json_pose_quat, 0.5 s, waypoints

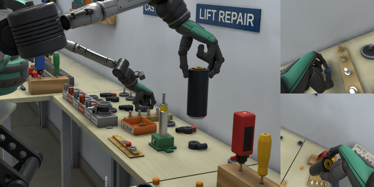R 609 -180 325, 1 -2 -100, 99 17 1, 44, tips 16 17 125, 24 76 126, 6 77 125, -10 43 56, -22 41 51. L 501 532 18, 7 -7 -100, -76 -65 0, 11, tips 18 -28 107, 18 -64 108, 6 -44 66, -10 -40 59, -21 -40 53. Camera 444 -1297 535, 2 97 -23, 100 -1 2
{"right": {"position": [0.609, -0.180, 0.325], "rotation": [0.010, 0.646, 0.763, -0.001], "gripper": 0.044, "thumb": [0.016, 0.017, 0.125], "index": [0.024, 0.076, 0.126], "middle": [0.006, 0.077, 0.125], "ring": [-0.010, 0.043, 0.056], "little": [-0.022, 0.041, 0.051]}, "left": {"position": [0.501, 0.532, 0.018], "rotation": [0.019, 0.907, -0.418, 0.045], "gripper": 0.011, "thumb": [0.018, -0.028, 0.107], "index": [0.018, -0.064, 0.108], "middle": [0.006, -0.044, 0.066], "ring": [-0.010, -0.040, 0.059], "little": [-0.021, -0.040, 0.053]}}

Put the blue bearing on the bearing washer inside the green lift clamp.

{"right": {"position": [0.608, -0.180, 0.327], "rotation": [0.011, 0.646, 0.763, -0.001], "gripper": 0.029, "thumb": [0.017, 0.042, 0.118], "index": [0.022, 0.066, 0.124], "middle": [0.006, 0.063, 0.120], "ring": [-0.010, 0.044, 0.056], "little": [-0.021, 0.041, 0.052]}, "left": {"position": [0.510, 0.459, 0.107], "rotation": [0.019, 0.894, -0.445, 0.046], "gripper": 0.000, "thumb": [0.018, -0.031, 0.106], "index": [0.019, -0.059, 0.106], "middle": [0.006, -0.045, 0.065], "ring": [-0.010, -0.042, 0.058], "little": [-0.021, -0.041, 0.052]}}
